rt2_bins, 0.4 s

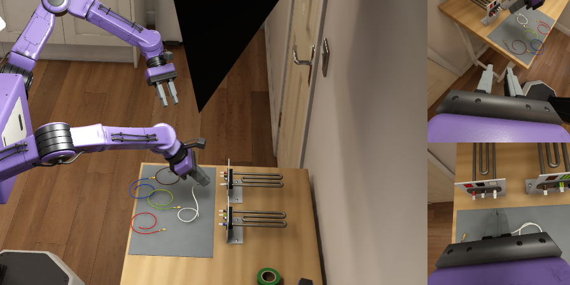R 698 -42 875, 61 7 -79, 11 -99 0, 2. L 570 265 945, 35 -66 -67, -88 -47 0, 28. Camera 729 -1536 2205, 0 78 -62, 100 3 3

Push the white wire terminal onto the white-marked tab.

0 141 131 124 127 127 117 255 128 128 128 128 128 128 180
